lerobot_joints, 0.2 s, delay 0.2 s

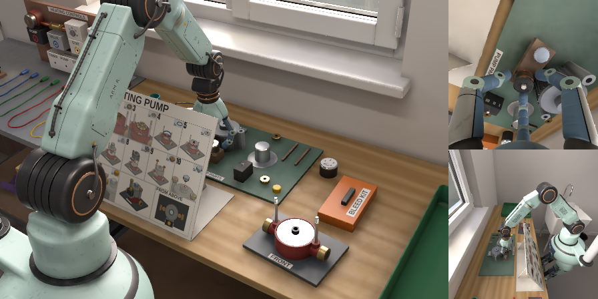R joints -8 37 99 -2 36 6, 499 71 59, 0 0 -100, 100 5 0, 47, tips 0 -32 147, 27 16 147, -27 16 146. Torso joints 280. Base. Camera -443 -704 936, 63 50 -59, 57 -82 -7
{"j1.pos": -7.7, "j2.pos": 37.1, "j3.pos": 98.7, "j4.pos": -1.6, "j5.pos": 36.5, "j6.pos": 6.1, "grip.pos": 33, "thumb_x.pos": 0.0, "thumb_y.pos": -31.9, "thumb_z.pos": 146.6, "index_x.pos": 27.4, "index_y.pos": 15.9, "index_z.pos": 146.7, "middle_x.pos": -27.2, "middle_y.pos": 15.7, "middle_z.pos": 146.4, "t1.pos": 280.0, "forward.pos": 0.0, "left.pos": 0.0, "turn_left.pos": 0.0}

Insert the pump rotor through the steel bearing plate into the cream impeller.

{"j1.pos": -7.7, "j2.pos": 37.1, "j3.pos": 98.7, "j4.pos": -1.6, "j5.pos": 36.4, "j6.pos": 6.1, "grip.pos": 25, "thumb_x.pos": 0.0, "thumb_y.pos": -24.7, "thumb_z.pos": 146.6, "index_x.pos": 21.4, "index_y.pos": 12.3, "index_z.pos": 146.7, "middle_x.pos": -21.8, "middle_y.pos": 12.9, "middle_z.pos": 146.4, "t1.pos": 280.0, "forward.pos": 0.1, "left.pos": 0.0, "turn_left.pos": 0.0}
